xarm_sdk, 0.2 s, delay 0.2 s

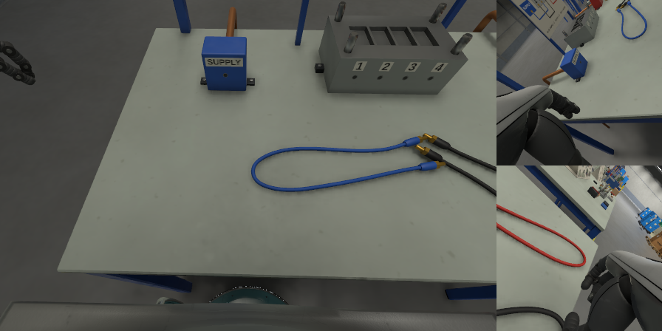R 238 -684 60, 0 0 -100, -2 -100 0, 24, tips 17 20 106, 17 75 108, 6 43 74. L 450 420 165, 0 0 -100, -65 76 0, 96, tips 15 12 123, 21 -104 125, 4 -107 125. Base. Head 1 59. Camera 168 1 420, 51 1 -86, 2 -100 0
right.set_servo_cartesian([237.6, -684.2, 59.8, 179.7, -0.1, -1.0])
right.set_gripper_position(214)
right.move_thumb(16.8, 20.0, 106.2)
right.move_index(16.6, 74.9, 107.7)
right.move_middle(6.0, 43.4, 74.2)
left.set_servo_cartesian([450.0, 420.4, 165.2, -180.0, 0.1, -139.8])
left.set_gripper_position(850)
left.move_thumb(15.3, 12.3, 123.0)
left.move_index(21.3, -103.7, 124.9)
left.move_middle(3.9, -106.8, 124.7)
base.move(0.0, 0.0, 0.0)
head.move(1.1, 59.0)

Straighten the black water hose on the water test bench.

right.set_servo_cartesian([238.7, -684.0, 76.6, 179.7, -0.1, -0.9])
right.set_gripper_position(216)
right.move_thumb(16.7, 19.7, 106.1)
right.move_index(16.7, 74.6, 107.9)
right.move_middle(6.0, 43.3, 74.8)
left.set_servo_cartesian([450.0, 420.4, 165.1, -180.0, 0.1, -139.8])
left.move_thumb(15.2, 12.0, 123.1)
left.move_index(21.4, -105.5, 124.3)
left.move_middle(3.8, -106.6, 124.7)
base.move(0.1, 0.0, 0.0)
